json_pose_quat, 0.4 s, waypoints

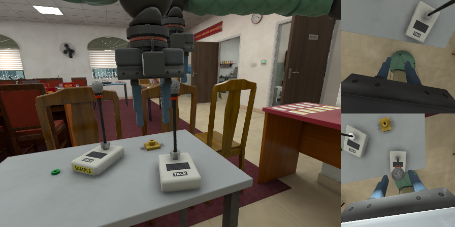R 665 104 297, 0 0 -100, 8 -100 0, 55. L 499 199 234, 0 0 -100, 0 -100 0, 38. Camera 205 247 316, 93 -27 -25, -28 -96 -3
{"right": {"position": [0.665, 0.104, 0.297], "rotation": [0.002, 0.999, 0.042, 0.001], "gripper": 0.055}, "left": {"position": [0.499, 0.199, 0.234], "rotation": [0.000, 1.000, 0.001, -0.001], "gripper": 0.038}}

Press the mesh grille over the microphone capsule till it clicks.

{"right": {"position": [0.634, 0.075, 0.357], "rotation": [0.001, 0.999, 0.039, -0.001]}, "left": {"position": [0.500, 0.198, 0.234], "rotation": [0.000, 1.000, 0.000, 0.000]}}
